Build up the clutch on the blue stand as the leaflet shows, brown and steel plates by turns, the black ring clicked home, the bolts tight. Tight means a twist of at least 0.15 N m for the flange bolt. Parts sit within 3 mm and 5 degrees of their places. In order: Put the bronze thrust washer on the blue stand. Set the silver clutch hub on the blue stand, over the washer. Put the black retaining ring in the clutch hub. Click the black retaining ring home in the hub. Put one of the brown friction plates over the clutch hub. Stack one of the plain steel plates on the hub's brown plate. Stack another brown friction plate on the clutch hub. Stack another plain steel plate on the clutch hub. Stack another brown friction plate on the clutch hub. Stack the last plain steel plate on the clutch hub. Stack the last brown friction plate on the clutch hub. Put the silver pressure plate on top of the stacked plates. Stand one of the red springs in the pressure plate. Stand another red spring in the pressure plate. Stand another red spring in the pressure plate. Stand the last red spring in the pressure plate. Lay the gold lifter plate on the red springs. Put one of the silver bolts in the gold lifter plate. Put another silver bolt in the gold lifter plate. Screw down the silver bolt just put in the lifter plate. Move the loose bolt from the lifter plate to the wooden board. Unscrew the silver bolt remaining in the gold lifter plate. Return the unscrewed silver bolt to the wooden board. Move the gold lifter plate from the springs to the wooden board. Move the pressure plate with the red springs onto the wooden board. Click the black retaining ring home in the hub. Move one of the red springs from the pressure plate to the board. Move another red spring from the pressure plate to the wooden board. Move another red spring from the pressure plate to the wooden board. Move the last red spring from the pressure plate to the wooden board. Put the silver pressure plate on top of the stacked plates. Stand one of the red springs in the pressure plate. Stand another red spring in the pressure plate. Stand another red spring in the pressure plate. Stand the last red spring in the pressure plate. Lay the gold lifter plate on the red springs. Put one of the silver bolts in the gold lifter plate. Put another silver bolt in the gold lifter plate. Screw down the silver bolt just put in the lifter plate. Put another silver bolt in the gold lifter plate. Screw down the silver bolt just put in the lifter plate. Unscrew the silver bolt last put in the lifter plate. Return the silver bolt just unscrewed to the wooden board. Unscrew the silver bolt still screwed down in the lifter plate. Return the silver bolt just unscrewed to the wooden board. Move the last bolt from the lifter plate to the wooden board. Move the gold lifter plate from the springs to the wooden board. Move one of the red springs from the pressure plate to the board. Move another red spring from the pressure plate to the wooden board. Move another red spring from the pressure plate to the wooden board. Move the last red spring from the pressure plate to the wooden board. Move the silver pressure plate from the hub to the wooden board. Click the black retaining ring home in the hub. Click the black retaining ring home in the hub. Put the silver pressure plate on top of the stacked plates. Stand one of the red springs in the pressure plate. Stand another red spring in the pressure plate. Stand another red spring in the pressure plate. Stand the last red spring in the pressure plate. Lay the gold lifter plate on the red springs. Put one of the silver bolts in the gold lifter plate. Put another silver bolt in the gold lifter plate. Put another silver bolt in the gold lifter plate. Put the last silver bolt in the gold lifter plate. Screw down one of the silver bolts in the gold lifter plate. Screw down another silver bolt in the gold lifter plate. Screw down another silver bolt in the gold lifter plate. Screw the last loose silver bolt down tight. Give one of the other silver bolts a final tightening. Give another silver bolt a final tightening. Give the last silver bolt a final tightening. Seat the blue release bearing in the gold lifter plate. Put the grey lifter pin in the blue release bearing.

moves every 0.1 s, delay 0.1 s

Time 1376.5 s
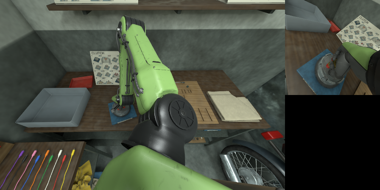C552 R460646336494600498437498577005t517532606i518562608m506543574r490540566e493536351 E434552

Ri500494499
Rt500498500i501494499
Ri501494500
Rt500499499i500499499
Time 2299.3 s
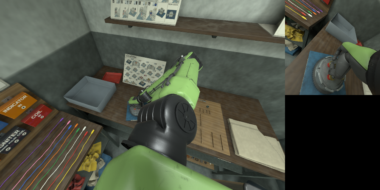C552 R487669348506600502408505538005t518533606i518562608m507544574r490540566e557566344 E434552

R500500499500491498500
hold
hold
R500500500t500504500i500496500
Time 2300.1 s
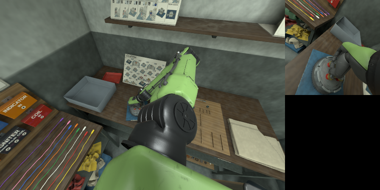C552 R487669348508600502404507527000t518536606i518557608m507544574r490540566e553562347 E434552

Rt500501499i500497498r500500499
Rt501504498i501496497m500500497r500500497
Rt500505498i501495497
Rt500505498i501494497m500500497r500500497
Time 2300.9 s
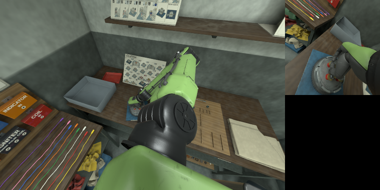C552 R487669348508600502404507528000t518535606i519556608m507544568r490541561e553562347 E434552

R501500499500510502500m500500497
R500500499500510502500m500500497r500501497
R501501499500510502500m500500497
R501501499500510502500
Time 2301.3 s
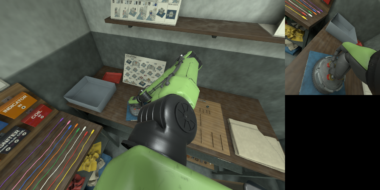C552 R487669348506600501409505541000t518535606i520556608m507544565r490541557e556565344 E434552

R500500499500510502500m500501498r500501499
R500500499500510502500
R501500499500510502500
R501500500500509502500
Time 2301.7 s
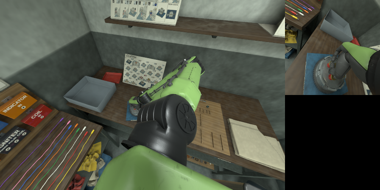C552 R487669348503600501416502554000t518535606i520556608m507545562r490542556e560570341 E434552

hold
R500500499500502500500
hold
hold
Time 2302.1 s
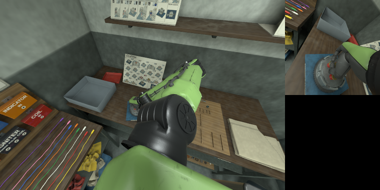C552 R488669348502600500420502560000t518535606i520556608m507545562r490542556e562572340 E434552

hold
R500501500500503501500
R500500500500506501500
R501500500500507501500
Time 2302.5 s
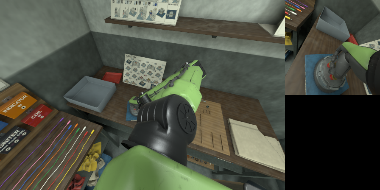C552 R487669348501600500422501562000t518535606i520556608m507545562r490542556e563573339 E434552

R500500500500507501500
R500500500501507501500
R500500500501506501500
R500500500500504500500
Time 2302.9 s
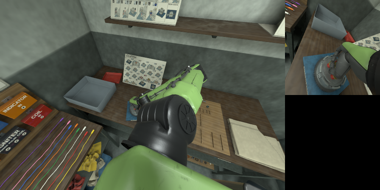C552 R488669348500600500429500570000t518536606i520556608m507545562r490542556e565576336 E434552

R500500500
hold
R500500500500500500500
hold
hold
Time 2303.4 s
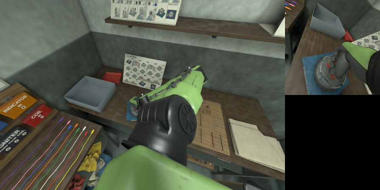C552 R488669348500600500430500572000t518536606i520556609m507545562r490542556e565577336 E434552

hold
R500500500500504500500
R500500500501508501500
R500500500501510501500
R501500500501510501500
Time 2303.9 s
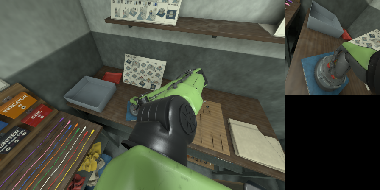C552 R488669348499600501436498577000t518536606i520556609m507545562r490542556e566580334 E434552

R500500500501510501500
R501500500501510500500
R501499500500510500500
R501499500500509500500
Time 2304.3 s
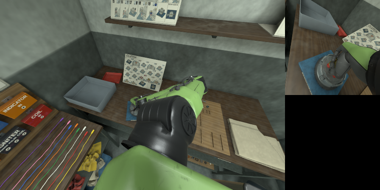C552 R488669348499600502448497585000t518536606i520556609m507545562r490542556e568586329 E434552

R500500500500506500500
Rt501506497i500491494r500501500
hold
hold
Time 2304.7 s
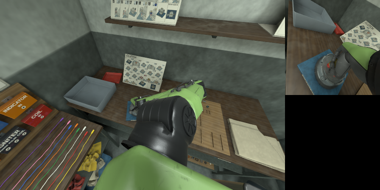C552 R488669348499600502455497589000t519536606i518556608m507545562r490543556e568590326 E434552

hold
Rt500503499i501496498
Rt499500500i500500501
Rt500498500i500502500
Rt500497500i499503500
Ri499504499
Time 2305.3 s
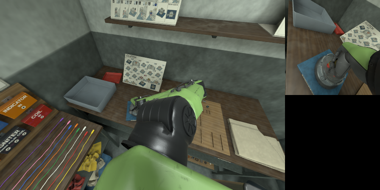C552 R488669348499600502454497589000t518535606i518557609m507545562r490543556e568590326 E434552

Ri500504499m500499503r500499502
Rt500499500m500499506r500498506
Rt499500500i500501500r500497507
R500499500m499500506r500498506
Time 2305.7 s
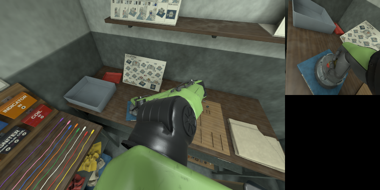C552 R488669348499600502454497589005t519533606i518561608m507544565r490542558e568590326 E434552

Rm499500506r500499504
Rr500500503
Rm500500503
Rm500500502
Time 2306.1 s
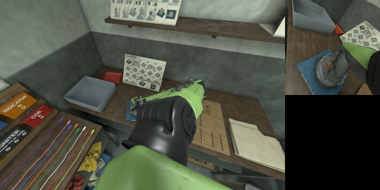C552 R488669348499600502454497589005t518533606i518562608m506544572r490540565e568590326 E434552

hold
R500500500500499500500
R499500500500495500500
R499501499500491500500
R499501499499489500500
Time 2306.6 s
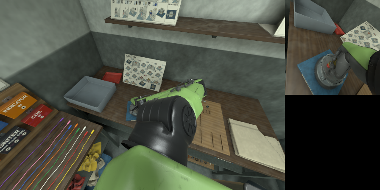C552 R488669348498600502452497588005t518533606i518562608m506543574r490540566e568589327 E434552

R499501500499489500500
R500500500500493500500
hold
R500500499500500500500
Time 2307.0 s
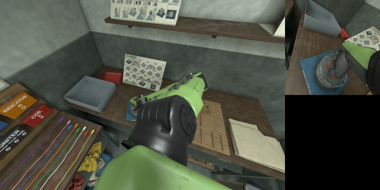C552 R488669348498600501440498580005t518533606i518562608m506543574r490540566e567583331 E434552

Rt500504500i501496500
Ri501495500
Rt500504500
Ri500495500
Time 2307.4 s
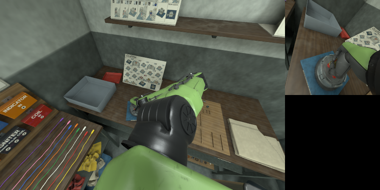C552 R488669348498600501440498580001t518535606i519559608m506544574r490540566e567583331 E434552

Rt500498500i500499500
Rt500501498i500497498m500500499r500500499
Rt501503497i501496497m500500497r500500497
R500500500t500502499i500497498
Rt500504499i500496498m500500497r500500497
Rt500504498i501495498m500500497r500500497
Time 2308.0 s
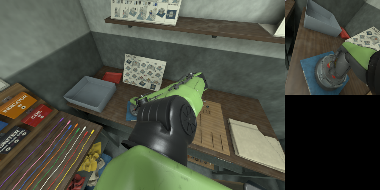C552 R488669348498600501440498580000t518535606i519556608m506544572r490540563e567583331 E434552

Rt500505498i501494498m500500497
R500500500500504500500t500506497i501493497m500500497r500500497
R501500500501509500500t500507497m500500497r500501498
R501500500501511500500t501508496i502492496m500500497r500501498
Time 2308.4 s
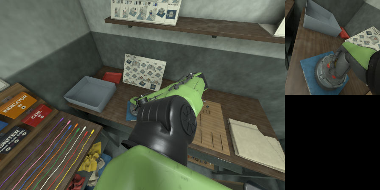C552 R488669348498600502441498581000t518535606i519556608m506544568r490540560e568584331 E434552

R501500500500511500500
R501499500500511500500m500500497r500501498
R501499500500511500500
R501500500500511500500
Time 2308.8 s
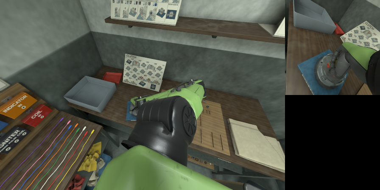C552 R488669348499600502456497590000t517536606i520556608m506544565r490542558e568591325 E434552

R501500500500510500500m500501499r499501498
R501499500500506500500
hold
R501500500500501500500
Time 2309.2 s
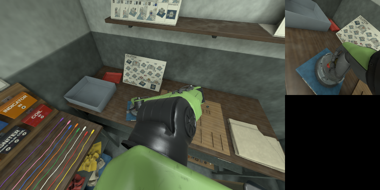C552 R488669348499600502468497595000t517536606i520556608m506545563r489543556e568596322 E434552

hold
hold
Rt501504498i500496498
Rt500499500i500499500
Rt500498500i500502500
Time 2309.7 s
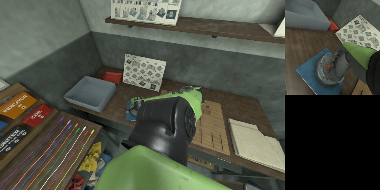C552 R488669348499600502469497595000t518536606i520556608m506545563r489543555e568597322 E434552

Rt500497501i500503500
Rt500495501i500504500
Rt500495500i499507500m500499503r500499503
Rt500497499m500500506r501498506
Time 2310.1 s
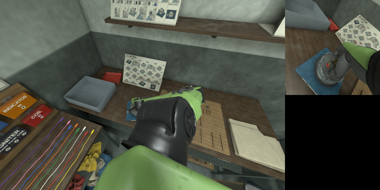C552 R488669348499600502469498595004t518533607i520559608m506545563r489543555e567597322 E434552

Ri498504499m500500506r501497507
Rm500500506r501498506
Rm500499505r500500505
Ri499500500m500499504
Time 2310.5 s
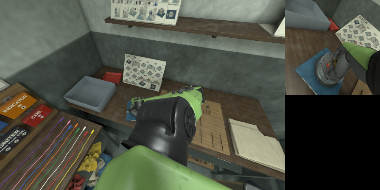C552 R488669348499600502469498595009t518530606i518564608m506544570r490540563e567597322 E434552

Rm500500503
Rr500500501
hold
R500500500
R500496500
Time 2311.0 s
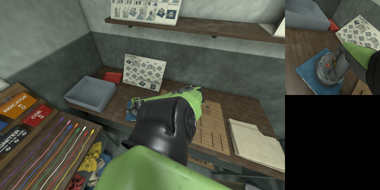C552 R488669348499600502469497595009t518530606i518564608m506544574r490540566e567597322 E434552

R500488500501500500500
R500484500502500501500
R500485499
R500489499501500500500
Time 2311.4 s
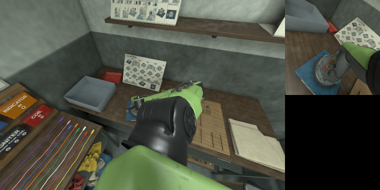C552 R488664349498600504469495595009t518530606i518564608m506544574r490540566e567592326 E434552

R500493499501499500500
hold
hold
hold
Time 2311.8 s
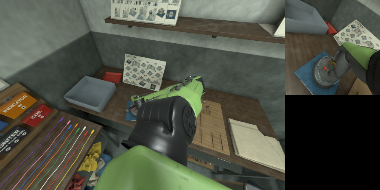C552 R488661348498600505468494595009t518530606i518564608m506544574r490540566e567587329 E434552

R500499500
B500500499
B500500490
B499500473
B498500455
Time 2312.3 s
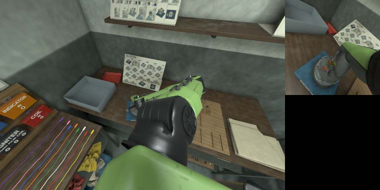C552 R488661348498600506468494595009t518530606i518564608m506544574r490540566e567587330 E434552

R502500499 B498500443
B498500440
R501500500 B498500444
B499500456
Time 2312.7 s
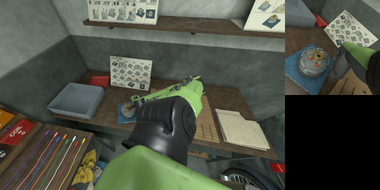C552 R488661348498600505468494595009t518530606i518564608m506544574r490540566e566587329 E434552

B500500473
R498500500
R497500499
hold
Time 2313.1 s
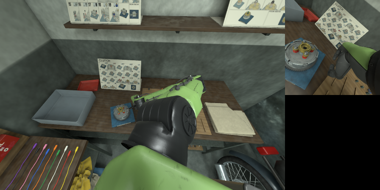C552 R488661348498600505468494595009t518530606i518564608m506544574r490540566e566587330 E434552

hold
hold
R498499500500496500500
R494498500500491500500
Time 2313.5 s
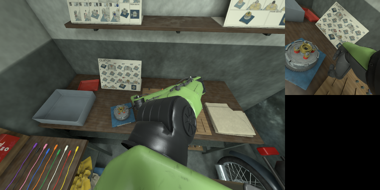C552 R488661348498600505468494595009t518530606i518564608m506544574r490540566e567588329 E434552

R491498499500487500500
R489498499500484500500
R488497500500483500500
R487496500500482500500
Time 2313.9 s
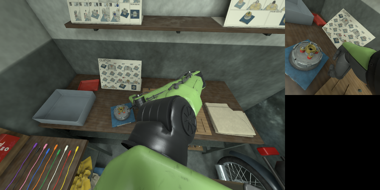C552 R485660348497600505452494587009t518530606i518564608m506544574r490540566e565581334 E434552

R486496499500482500500
R486497499500482500500
R486496499500482499500
R487496500499482499500
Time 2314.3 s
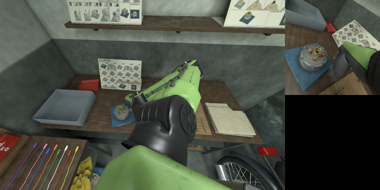C552 R479659348496600504430494571009t518530606i518564608m506544574r490540566e560572341 E434552

R486496500499482499500
R485496500499482500500
R486495499500482500500
R487494499500482500500
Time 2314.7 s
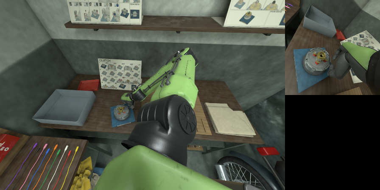C552 R473657348496600502413495549009t518530606i518564608m506544574r490540566e551562348 E434552

R487494500499482499500
R487493500499482499500
R487493500499482500500
R488492500499482500500
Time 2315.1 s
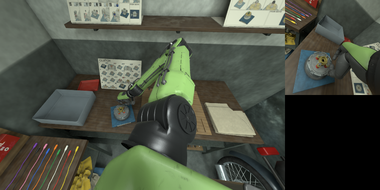C552 R467655348497600501403497524009t518530606i518564608m506544574r490540566e542554352 E434552

R489490500500482500500
R489490500500482500500
R489489500499482500500
R490489501499482500500
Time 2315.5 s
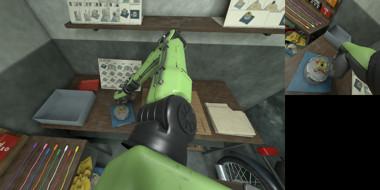C552 R462651347497600499400497497009t518530606i518564608m506544574r490540566e534547354 E434552

R492487501499483500500
R492487500499483500500
R493486499500482500500
R493485499500482500500
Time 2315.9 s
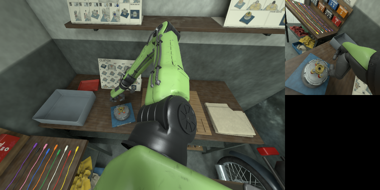C552 R458646348498600497404497471009t518530606i518564608m506544574r490540566e526541355 E434552

R494484500499482500500
R495484500499482500500
R495484499499482500500
R496483499499482500500
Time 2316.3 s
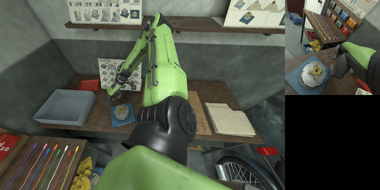C552 R456639348498600496416496446009t518530606i518564608m506544574r490540566e519535354 E434552

R496482500500482500500
R496482499500482500500
R497484498500484500500
R498486499499486500500
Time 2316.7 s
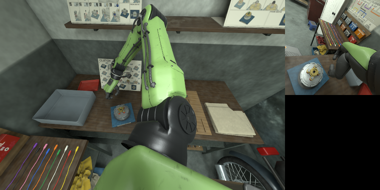C552 R454631347499600495434496425009t518530606i518564608m506544574r490540566e510529353 E434552

R498489500499490500500
R499493500500493500500
R499496500500495500500
R500497500500497500500
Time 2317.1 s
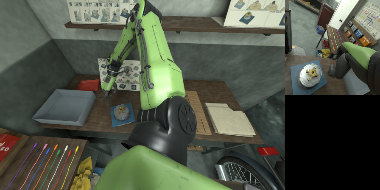C552 R453627347500600495447496415009t518530606i518564608m506544574r490540566e506526351 E434552

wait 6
R500499500
hold
hold
R500500500
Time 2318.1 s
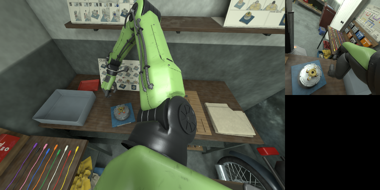C552 R453626347500600495449495414009t518530606i518564608m506544574r490540566e505526351 E434552

hold
R500503500e499504500
R500509500e499510500
R500516500e499516500
R499521500e499520500
R499526500e498522500
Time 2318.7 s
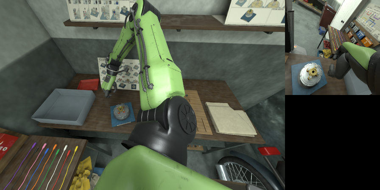C552 R453626347500600495449496414009t518530606i518564608m506544574r490540566e505526351 E434552

R499527500e498523500
R499525499e499523500
R499522499e500522500
R499522500e499522500
